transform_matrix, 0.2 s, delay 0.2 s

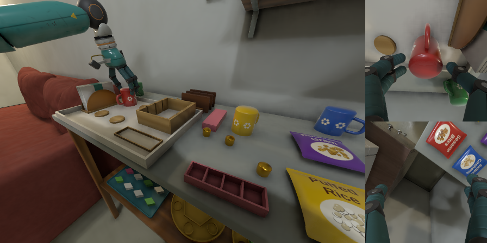R 426 -276 221, -1 0 -100, 64 77 -1, 126, tips 0 -75 146, 12 74 147, -12 74 147. L 371 581 76, 23 6 -97, -23 97 0, 67, tips 0 43 145, 12 -41 147, -12 -41 147. Base. Head 44 28. Camera 166 63 193, 64 61 -47, 69 -72 0
right matrix: -0.772 0.635 -0.010 0.426 0.635 0.772 -0.004 -0.276 0.005 -0.010 -1.000 0.221; gripper: 0.126; thumb: 0.000 -0.075 0.146; index: 0.012 0.074 0.147; middle: -0.012 0.074 0.147
left matrix: -0.944 -0.231 0.234 0.371 -0.224 0.973 0.056 0.581 -0.240 0.000 -0.971 0.076; gripper: 0.067; thumb: 0.000 0.043 0.145; index: 0.012 -0.041 0.147; middle: -0.012 -0.041 0.147
base: 0.000 0.000 0.000
head: 0.767 0.489

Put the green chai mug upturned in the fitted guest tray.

right matrix: -0.772 0.635 -0.010 0.426 0.635 0.772 -0.004 -0.276 0.005 -0.009 -1.000 0.221
left matrix: -0.945 -0.231 0.232 0.368 -0.224 0.973 0.055 0.581 -0.239 0.000 -0.971 0.103; index: 0.012 -0.042 0.147; middle: -0.012 -0.042 0.147
head: 0.766 0.489
